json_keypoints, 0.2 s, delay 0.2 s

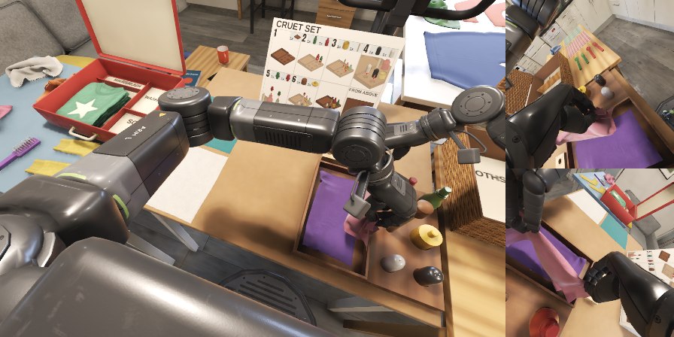R 498 -162 127, 0 -4 -100, -4 100 -4, 0, tips 15 44 122, 20 57 125, 4 54 125, -12 50 121, -28 53 109. L 323 -151 162, 0 0 -100, 3 100 0, 0, tips 16 -45 122, 21 -58 125, 4 -54 124, -13 -52 122, -28 -53 110. Base. Head 20 54. Camera 82 23 607, 51 20 -84, 34 -94 -2
{"right": {"points": [498.8, -157.1, 246.4, 498.6, -171.7, 126.9, 497.9, -151.7, 126.1], "thumb": [15.2, 44.1, 121.7], "index": [20.3, 56.6, 124.9], "middle": [3.9, 53.6, 124.7], "ring": [-12.1, 50.5, 121.1], "little": [-28.0, 53.0, 109.3]}, "left": {"points": [322.6, -151.2, 281.6, 322.9, -141.4, 161.5, 322.4, -161.4, 161.6], "thumb": [16.4, -44.9, 121.7], "index": [21.3, -58.2, 125.5], "middle": [4.1, -53.9, 123.9], "ring": [-12.9, -51.9, 121.9], "little": [-27.8, -53.2, 109.5]}, "base": [0.0, 0.0, 0.000], "head": [0.351, 0.948]}

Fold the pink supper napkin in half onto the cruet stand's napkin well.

{"right": {"points": [492.1, -143.8, 236.6, 491.7, -159.9, 117.3, 491.5, -140.0, 116.3], "thumb": [16.7, 56.0, 116.6], "index": [19.9, 46.5, 121.0], "middle": [4.2, 49.1, 122.5], "little": [-28.0, 52.9, 109.3]}, "left": {"points": [313.8, -154.3, 269.1, 314.3, -144.5, 149.1, 313.7, -164.5, 149.2], "thumb": [17.4, -56.4, 116.6], "index": [20.4, -46.5, 121.2], "middle": [4.4, -52.1, 123.1], "ring": [-12.8, -51.2, 121.7], "little": [-27.7, -53.1, 109.5]}, "base": [0.0, 0.1, 0.000], "head": [0.348, 0.948]}
